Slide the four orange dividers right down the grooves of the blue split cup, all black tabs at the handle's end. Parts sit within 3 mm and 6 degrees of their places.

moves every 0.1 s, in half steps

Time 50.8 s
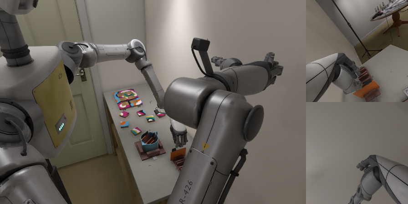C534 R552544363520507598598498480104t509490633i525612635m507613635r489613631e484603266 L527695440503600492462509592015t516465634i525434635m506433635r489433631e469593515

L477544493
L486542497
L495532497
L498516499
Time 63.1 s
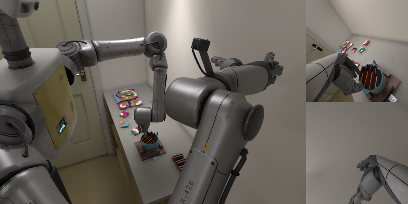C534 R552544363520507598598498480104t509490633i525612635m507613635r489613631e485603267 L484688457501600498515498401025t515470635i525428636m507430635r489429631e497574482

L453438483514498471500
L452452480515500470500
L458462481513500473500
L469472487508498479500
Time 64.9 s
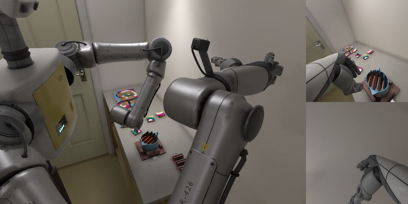C534 R552544362520507598598498480104t509490633i525612635m507613635r489613631e485603267 L473677453525596509516505401024t515470635i525429635m507430635r489429631e502576467

hold
hold
hold
hold
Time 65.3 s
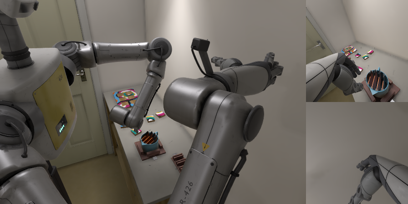C534 R552544362520507598598498480104t509490633i525612635m507613635r489613631e485603266 L473677453526596509516505401024t515470635i525429635m507430635r489429631e502576467

done
